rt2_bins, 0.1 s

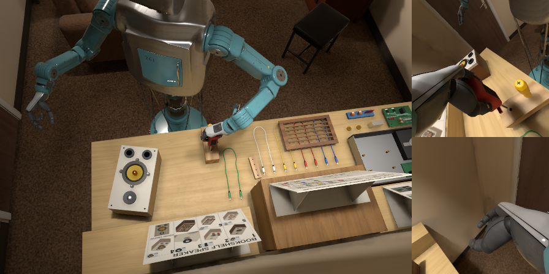R 498 -390 1128, 55 54 -64, 70 -71 0, 20, tips 15 22 124, 16 71 125, 6 43 74. L 312 306 1048, 0 0 -100, -42 91 0, 36, tips 15 -21 124, 23 -72 125, 6 -72 125. Base. Camera 805 370 2238, -38 -7 -92, -28 96 4

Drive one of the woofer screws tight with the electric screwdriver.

0 128 128 128 128 128 128 202 128 128 128 128 128 128 128 128 128 139 117 139 128 128 134 198 128 128 128 128 128 128 128 128 128 128 128 128
